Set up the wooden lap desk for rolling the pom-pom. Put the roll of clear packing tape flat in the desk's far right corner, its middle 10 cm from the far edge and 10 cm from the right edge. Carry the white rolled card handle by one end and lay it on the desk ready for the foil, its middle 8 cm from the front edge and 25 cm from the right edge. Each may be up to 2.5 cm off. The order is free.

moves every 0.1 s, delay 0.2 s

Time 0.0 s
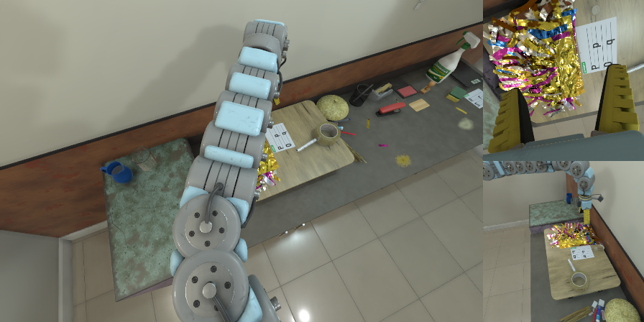C563 R521645378500600500594500535092e507571324

hold
B500497500
B500488500
B501477500
B501465500
B501455500
B502447500
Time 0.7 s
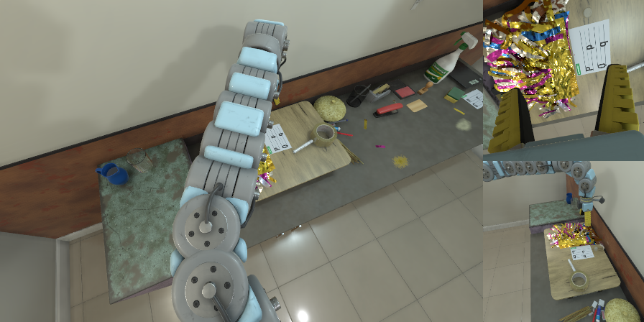C563 R521645378500600500594500535092e505571323

B502442500
B501438500
B501436501
B502436501
B502439500
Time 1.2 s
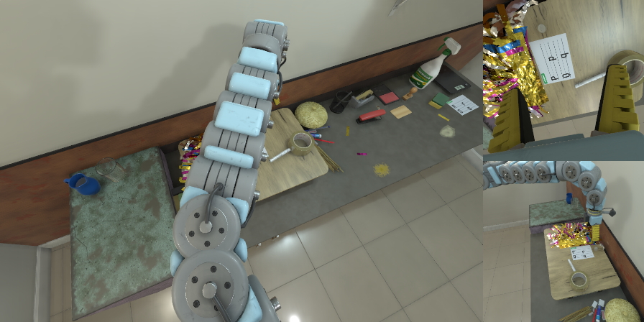C563 R521645378500600500594500535092e504571322

B501444500
B501451500
B501459500
B501468500
B501479500
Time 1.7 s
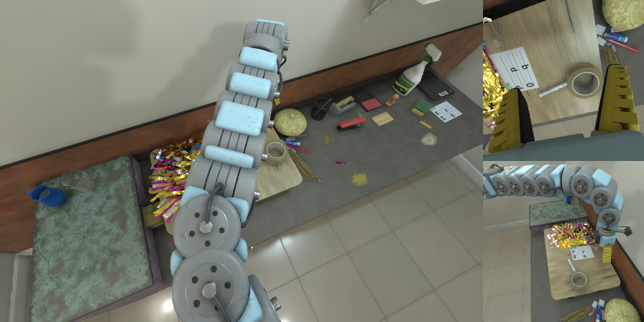C563 R521645378500600500594500535092e507571324

B500491500
hold
hold
hold
hold
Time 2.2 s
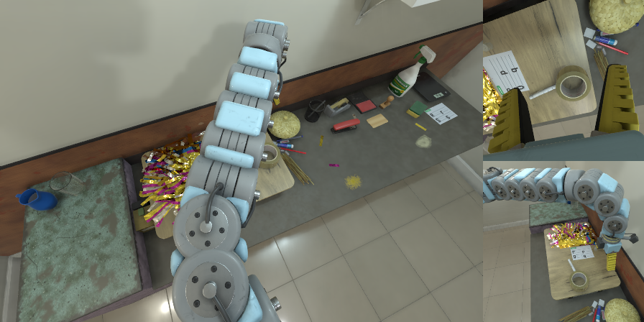C563 R521645378500600500594500535092e507571324

hold
R502503494501502500500
R505507486503504501472
R507511480504505501500
R508513478505506500500
R507512480504505500500
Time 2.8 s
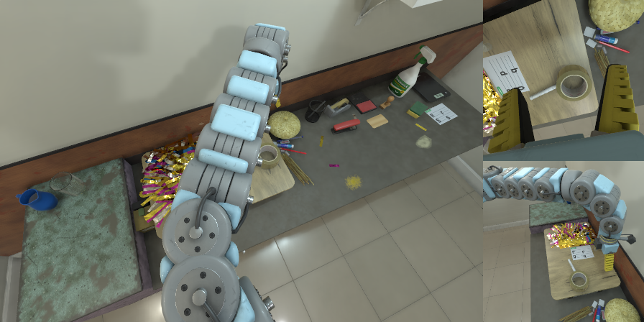C563 R523647374499600503595500531088e506572318

R504507488501503500500e496510487
Re497513495
Re497513497
R499500500
Re500522495
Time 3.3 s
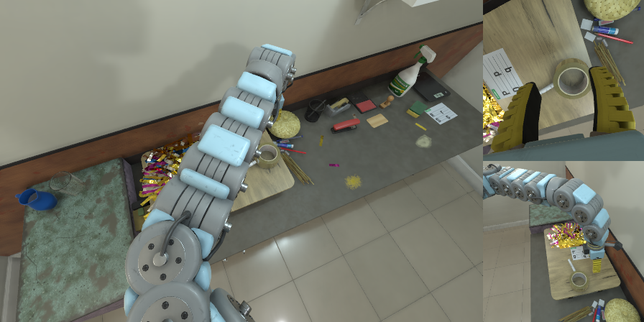C563 R525651368499600507597499525064e504575311

Re502527494
Re503530494
Re506537494
Re508533494
R497501500e507521497
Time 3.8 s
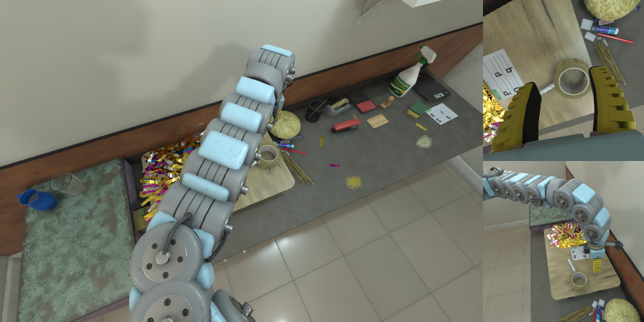C563 R526651368499600507597499524064e505581310

Re507513498
Re507510498
Re508510498
R501501500500500500500e509510498
Re509510498
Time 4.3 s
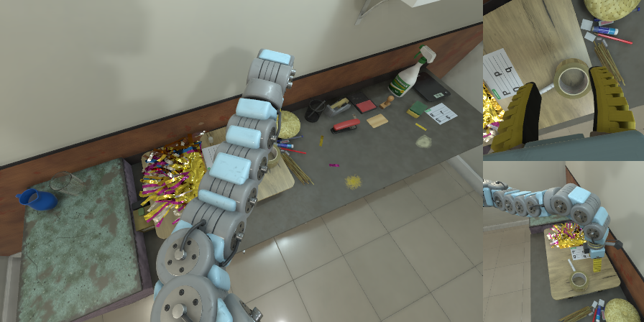C563 R525651368499600507597499525064e509590309

Re510509499
Re510509499
Re510508499
Re509507500
Re510507500
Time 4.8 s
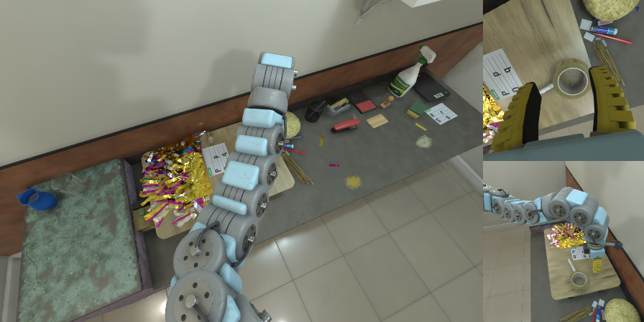C563 R525651368500600507597498525064e514595308

Re511508500
R501502498500500501466
R502508492501502501500e510509488
R505511487503504501500e517513479
R507511485504505501500e527516476
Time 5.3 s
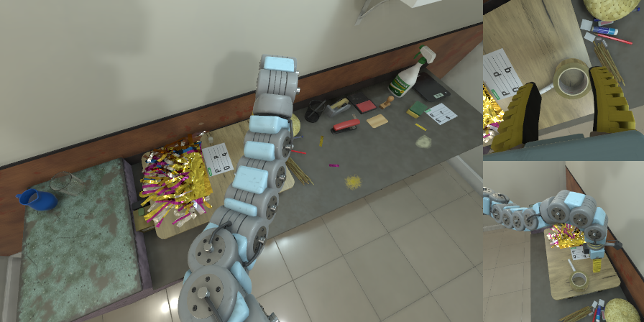C563 R526652367499600508597499525061e518598308

R506510486504505501470e536519478
R505516484504505501500e541524476
R507524482505506501500e541529475
R507529481505507502500e537532474
R504532486506508503500
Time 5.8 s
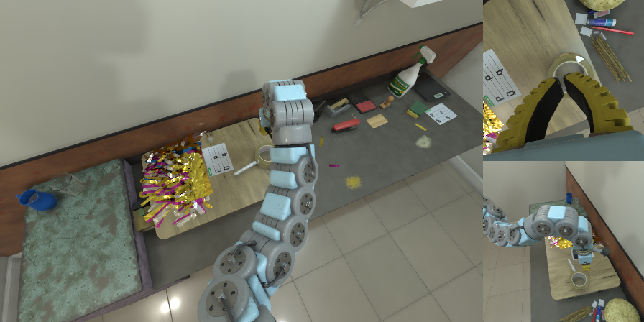C563 R529659359500599516599497515005e533608295

R502532492506507503500
R501525497505506503500
R501515501504504502500
R501506502
Re500508501
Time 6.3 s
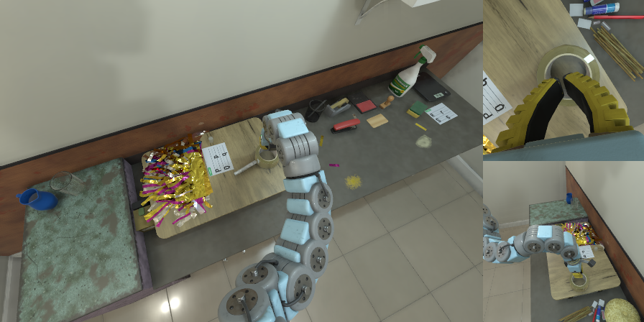C563 R530676353500597525600500501005e545624283

hold
hold
R501508501
R502516502
R501523502
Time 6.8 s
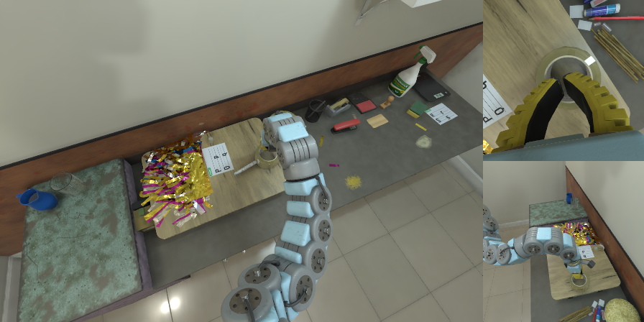C563 R531677353500597526600500501005e545626283

R500525502
R500520500
R500514499500500499508
R500510499
R500507500500500500523
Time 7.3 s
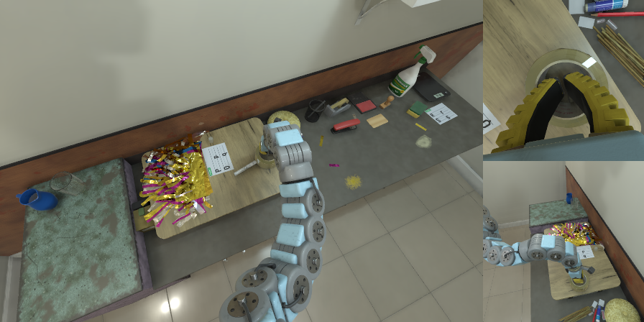C563 R531688354500597525600500501006e543631282

R500504500
R500502500
hold
hold
hold
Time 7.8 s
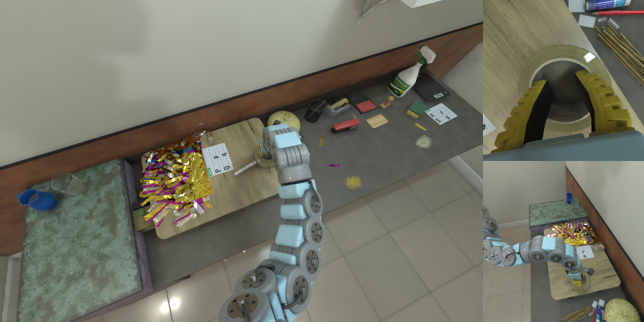C563 R531690354500597525600500501032e543633282

hold
R500498499
R500494499
R500488501
R500483502
R500483501
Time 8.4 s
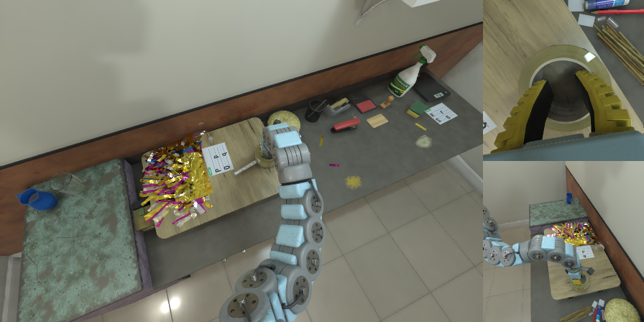C563 R531689354500597525600500501032e543633282

R500487499
R500493499
hold
hold
hold
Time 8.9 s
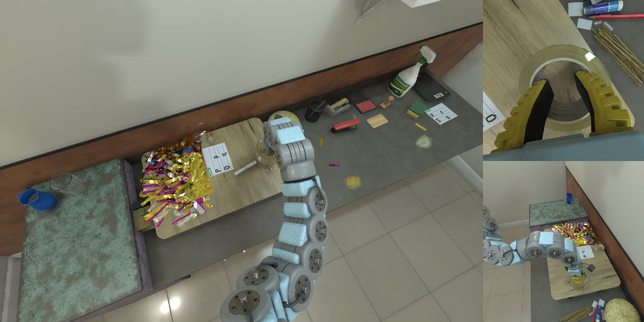C563 R531682354500597525600500501032e544629283

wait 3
R500499501
hold
hold
R494499508
R488499517
R479498529
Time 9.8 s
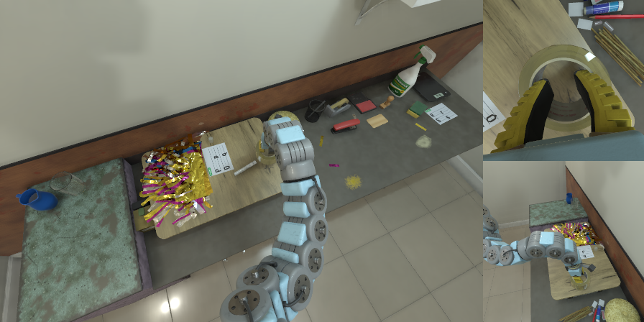C563 R531682354500597525600500501032e544629283

R475498536501501500500
R472498538
R473497536
R475502534
R477509530e460491527
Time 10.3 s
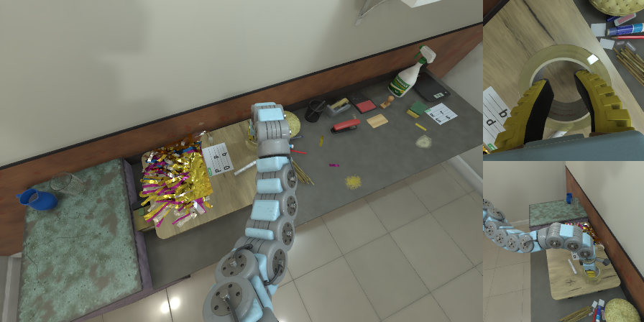C563 R518682374499597525600501501032e521625300

R484511520501500499500e475497519
R493511509
R499512502
R500509501
R500504501
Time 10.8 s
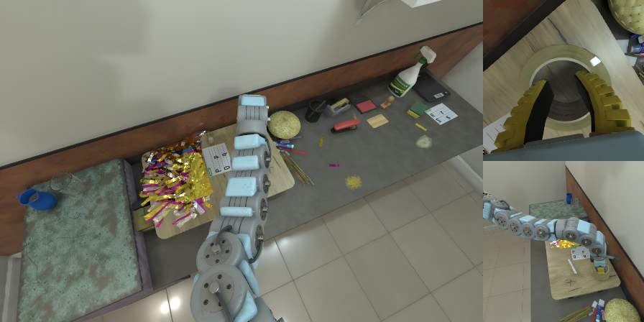C563 R511688383499597525600500501032e509622309

hold
R500501499500500500490
R499501500500500500490
R500500500501500500490
R500500500
hold
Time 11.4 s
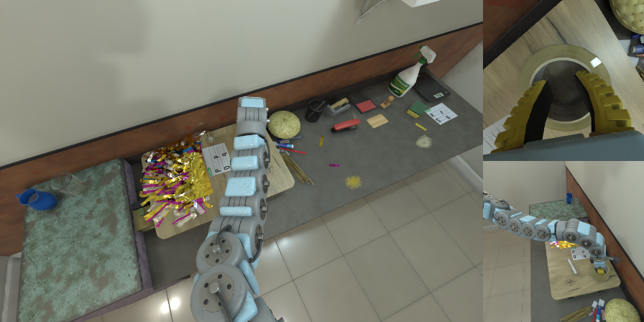C563 R511690383500597525600500501032e508623309

R500500500500500500490
R499500500500500500487
R500500500
hold
hold
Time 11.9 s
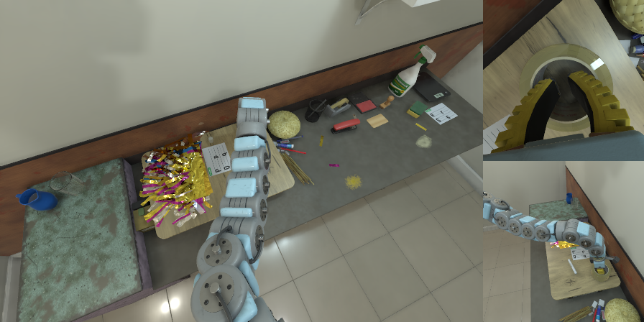C563 R511690383499597526600500501009e508623309

hold
hold
R500491500
R500481500
R499473496499501500500
R498471490498504500500
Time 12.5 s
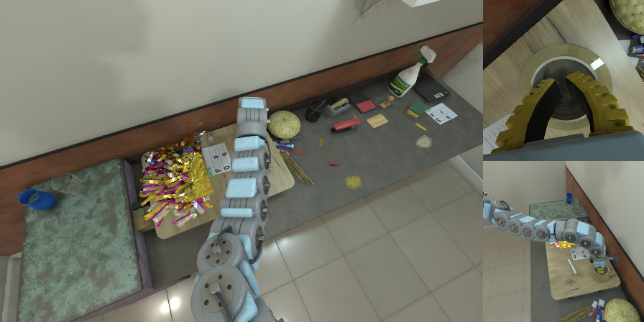C563 R511688383499597526600500501008e509623309

R496481481497509501500
R493493474496514502500
R494499469495516502500
R493502469495517503508
R493502469495517503500e510501487
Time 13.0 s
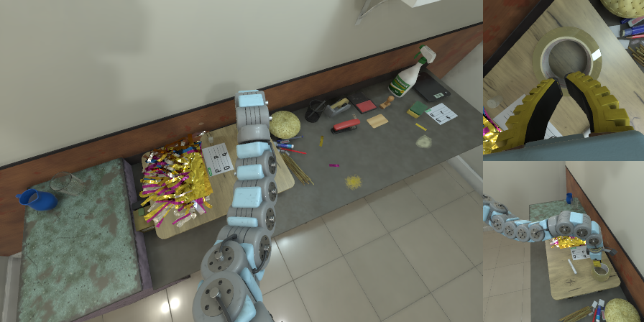C563 R508677373502597523599502485008e514622301

R493502469494516503512
R492501469494517503500
R493501469495517502507
R493503468495516502500
R493502469495516503506
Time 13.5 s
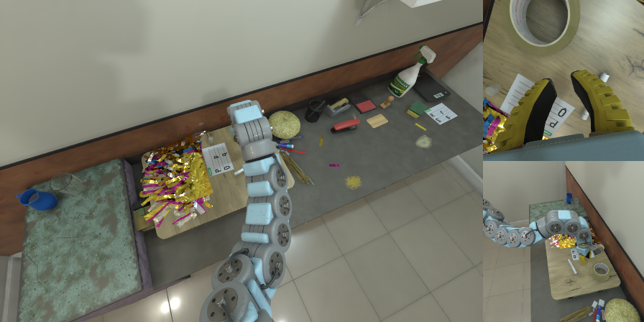C563 R504677356504599514589503455029e521624293

R493501470494517503500
R493502469494517503500
R493507471494517503500
R494513475495516503500
R496515485496513502500e503505494
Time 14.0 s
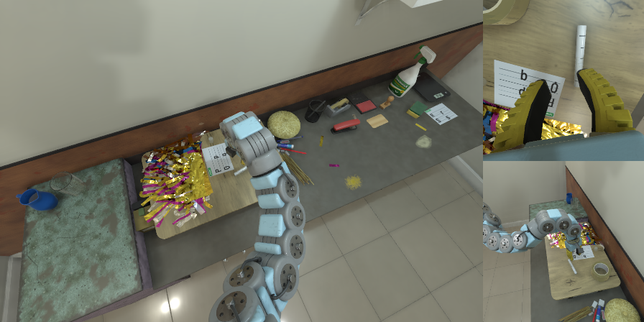C563 R499679339503600506571502429039e527625287

R499516494496510501500e499504498
R499510499498506501500
hold
hold
hold
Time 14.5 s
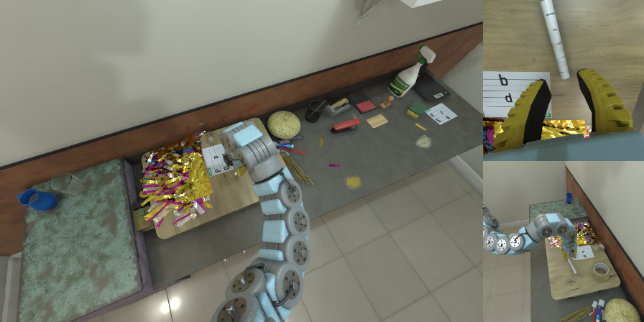C563 R498685333500600500556500417039e528627286

R502507500500500500494
R503515501500500500487
R503520501
R502521501
R501517500
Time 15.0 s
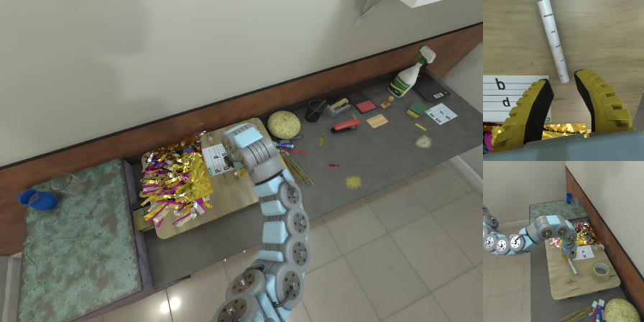C563 R499690333500600499556499417027e527630285

R500511500
R500507501
R500505500
R500503500
hold
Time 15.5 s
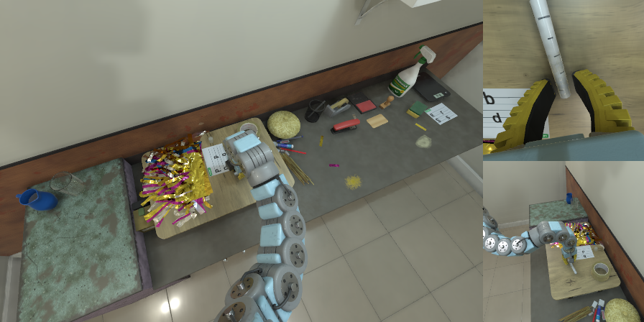C563 R499697333500600500556500417027e526634284

hold
R501500500500500500482
hold
hold
hold
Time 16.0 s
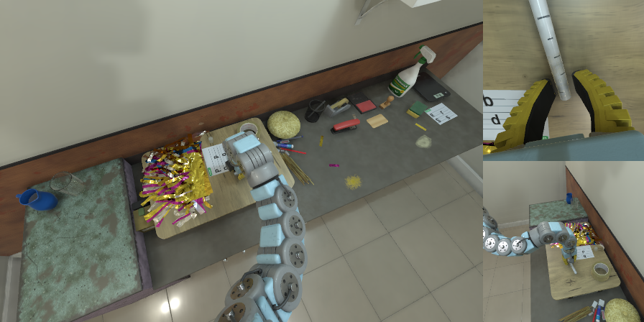C563 R499698333500600500556500417024e526634284

hold
R500501500500500500497
R500500500
R500497500
R500494500
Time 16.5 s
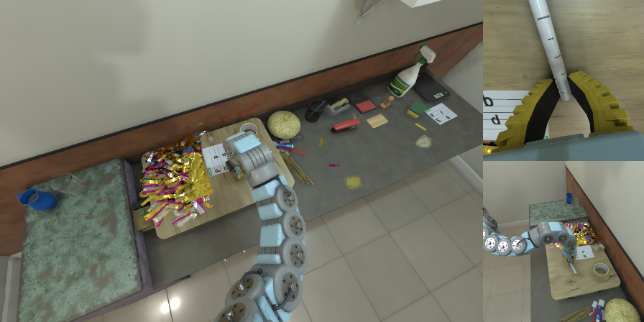C563 R499697333500600500556500417013e526634284

R500488500
R500484500
R500484500
R500487500
R500492501
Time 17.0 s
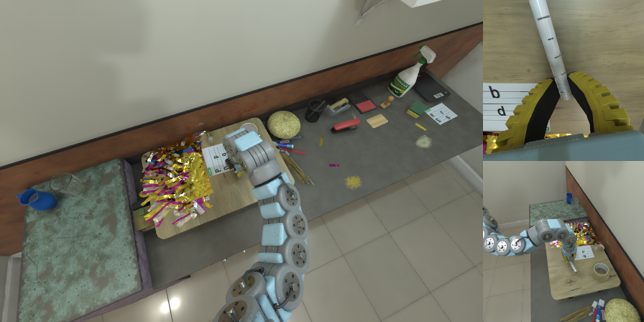C563 R499692333500600500556500417013e527632284

hold
hold
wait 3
R499500500
hold
R499500500
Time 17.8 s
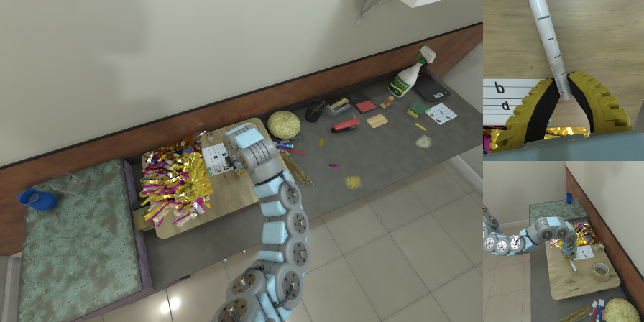C563 R499689333500600500556500417013e528630285

hold
hold
R496500491
R491500480
R486500467e509501484
R482501459
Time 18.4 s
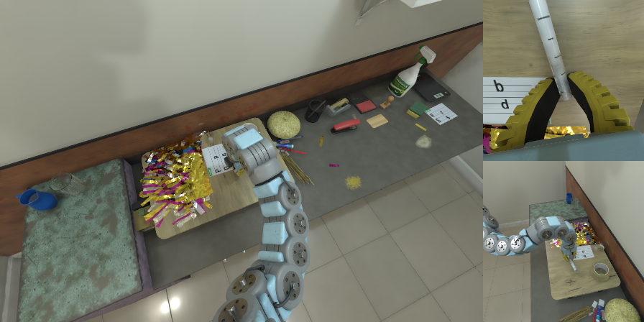C563 R498689331500600500556500417013e529630283

R481506456
R483510460499500501500
R489514474
R495518487
R498515496
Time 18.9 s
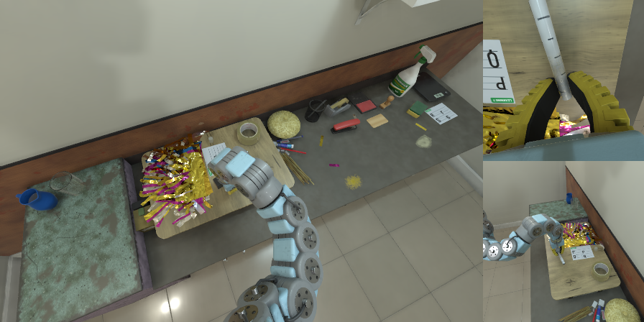C563 R489690312500600502556501417013e531633274

R499510499
hold
R499501500
hold
hold
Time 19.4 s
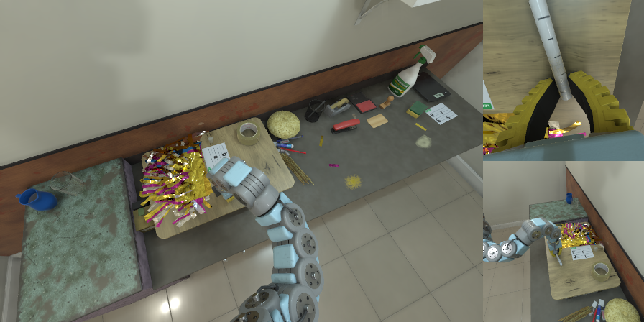C563 R488697308500600500556500417013e531637272

R500500499500500500518
hold
R500500500
hold
R500499500
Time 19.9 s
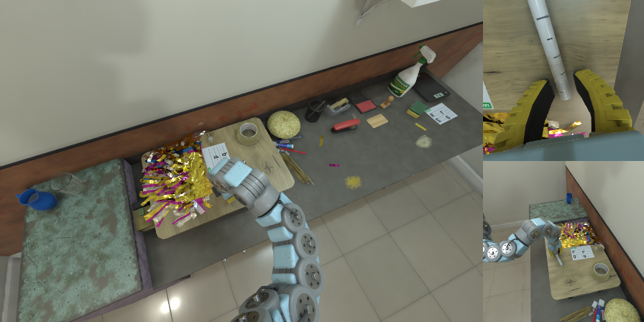C563 R488697308500600500556500417031e531637272

R500493500
R500485500500500500531
R500476501e503484507
R501470501499500500540e507474510
R501468501499501500537e507469511
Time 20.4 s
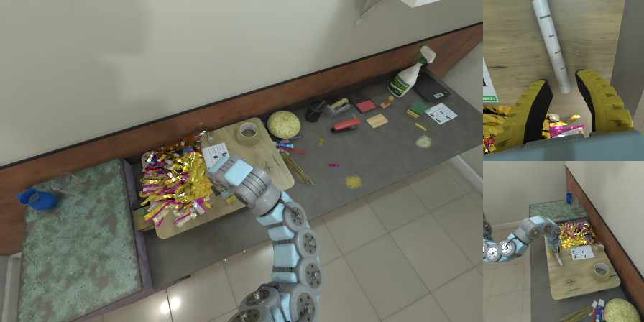C563 R487692308500600501556501417043e531636272

R501470499499501499520e506470509
R500477499e504477507
R500485500e502485505
R501493500e502492503
Re502496501
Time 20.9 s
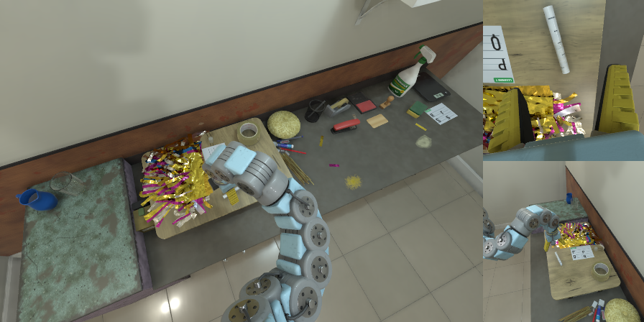C563 R487677308500600500556500417092e534621277

hold
hold
hold
hold
hold
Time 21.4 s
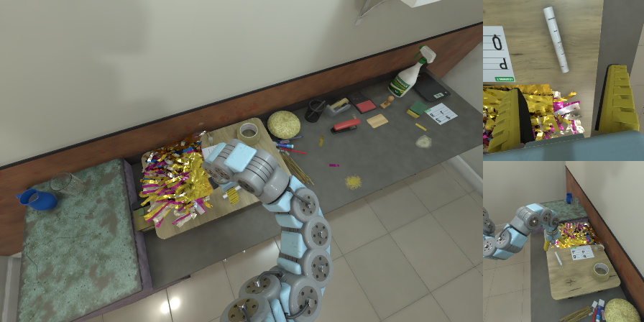C563 R488676308500600500556500417092e534619278

hold
hold
hold
hold
hold
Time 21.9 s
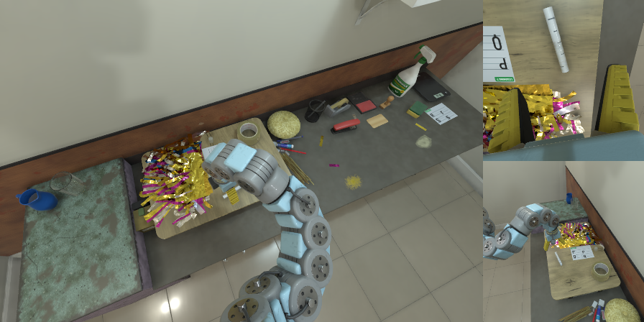C563 R488676308500600500556500417092e534619278

done
